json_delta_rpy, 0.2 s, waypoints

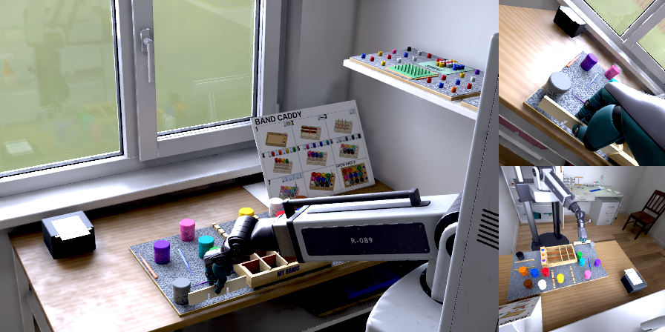R 619 103 55, 0 1 -100, 97 -25 0, 0, tips 15 40 121, 24 52 120, 6 53 123, -8 29 72, -16 31 62. Base. Camera -386 1012 1000, 64 -65 -41, -70 -71 3

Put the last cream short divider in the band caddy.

{"arm": {"position": {"x": 0.7, "y": -4.3, "z": 36.5}, "rotation": {"roll": -0.1, "pitch": 0.0, "yaw": -3.1}, "thumb": {"thumb_x": 7.5, "thumb_y": 41.5, "thumb_z": -29.8}, "index": {"index_x": -6.2, "index_y": -20.1, "index_z": -10.4}, "middle": {"middle_x": -2.8, "middle_y": -23.1, "middle_z": -15.0}, "ring": {"ring_x": -0.1, "ring_y": -0.7, "ring_z": -3.0}, "little": {"little_x": -0.1, "little_y": -0.5, "little_z": -2.8}}, "base": {"forward": 0.0, "left": 0.1, "turn_left": 0.0}}
